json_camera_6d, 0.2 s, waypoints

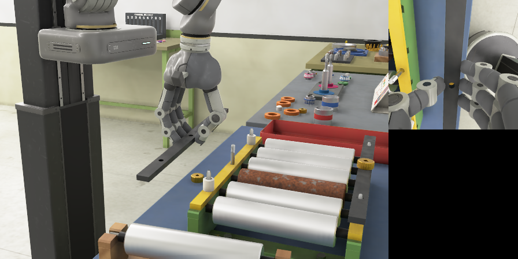R -9 6 992, -6 93 36, -92 -19 33, 18, tips 0 -24 175, 30 17 178, 0 17 178, -30 17 178. Base. Camera 1248, 1 -96 -29
{"arm": {"position": [-0.009, 0.006, 0.992], "rotation": [-0.378, 0.310, -0.873, -0.924, -0.185, 0.334], "gripper": 0.018, "thumb": [0.000, -0.024, 0.175], "index": [0.030, 0.017, 0.178], "middle": [0.000, 0.017, 0.178], "ring": [-0.030, 0.017, 0.178]}, "base": [0.000, 0.000, 0.000]}

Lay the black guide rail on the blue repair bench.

{"arm": {"position": [-0.018, 0.043, 1.006], "rotation": [-0.377, 0.314, -0.871, -0.924, -0.190, 0.331], "gripper": 0.003, "thumb": [0.000, 0.004, 0.162], "index": [0.030, 0.000, 0.171], "middle": [0.000, 0.000, 0.171], "ring": [-0.030, 0.000, 0.171]}, "base": [0.000, 0.000, 0.000]}
